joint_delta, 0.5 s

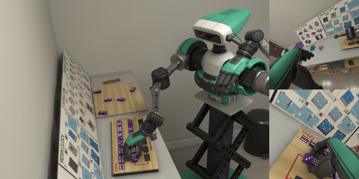R joints 84 -9 -92 43 44 -79 90, 636 56 38, 3 -1 -100, 87 -50 3, 24, tips 14 28 124, 24 66 126, 7 67 126, -10 43 56, -22 42 51. L joints 115 83 -54 119 97 -107 37, 340 332 419, 3 -1 -100, -100 -1 -3, 96, tips 15 12 123, 21 -106 124, 4 -106 125, -13 -107 122, -28 -104 102. Torso joints 289. Base. Camera 1195 1042 992, -46 -76 -46, -84 54 -7

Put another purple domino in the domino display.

R507505505510502491498511t500494500i500506500m500506500r500498506l501497504 B500500500
